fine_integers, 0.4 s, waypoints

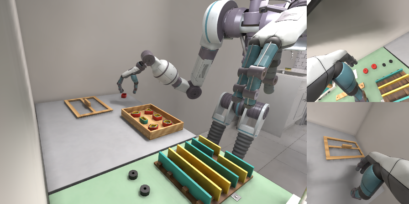R 420 -536 92, 1 0 -100, 70 -71 1, 65, tips 21 15 153, 34 100 155, 9 101 154. L 598 280 333, 0 0 -100, -100 0 0, 119, tips 22 14 152, 30 -130 154, 6 -130 154. Base. Camera 991 404 416, -61 -72 -34, -78 63 7
41976,-53585,9196,29033,11880,98,6490,2081,1520,15303,3381,10045,15461,885,10055,15432,59769,27976,33271,-22218,22210,-2,11900,2153,1365,15191,2990,-12962,15359,580,-13013,15448,0,0,0

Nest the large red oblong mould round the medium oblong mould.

40662,-57640,9184,30948,4901,17,6476,2094,1492,15302,3380,10052,15461,882,9985,15428,59784,27955,33263,-22219,22213,0,11900,2153,1365,15191,2990,-12962,15359,580,-13013,15448,-5,3,1
